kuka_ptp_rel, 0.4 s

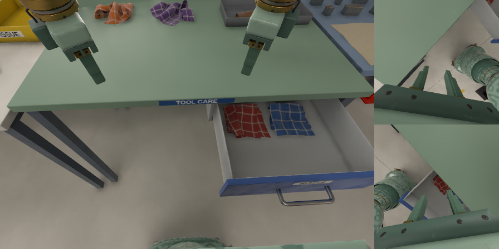R joints 142 32 -124 104 -89 85 -26, 508 -164 1020, 10 -1 -100, 87 -49 9, 50. L joints 140 38 -118 109 -94 91 -24, 488 176 1025, 9 0 -100, -85 -51 -8, 40. Torso joints 248. Base. Head -3 56. Camera 176 -3 1270, 56 -3 -83, -5 -100 0

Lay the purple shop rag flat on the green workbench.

R: PTP_REL {A1 0.03, A2 0.10, A3 -0.03, A4 -0.01, A5 0.01, A6 0.03, A7 -0.12}
L: PTP_REL {A1 -0.02, A2 -0.12, A3 0.03, A4 -0.06, A5 0.03, A6 0.03, A7 0.03}
L: GRIP(40.7)
SET_base({forward 31.9, left 69.4, turn_left 0.00})
